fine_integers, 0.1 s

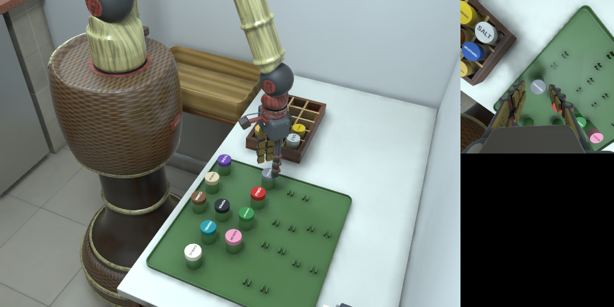R 539 -93 832, 0 1 -100, 66 -75 -1, 55. Camera 763 -1011 1702, -26 70 -66, 94 35 0
53907,-9265,83154,-29313,-11052,-111,5541

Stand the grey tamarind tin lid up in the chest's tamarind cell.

54016,-9404,82839,-29421,-11094,-103,5541
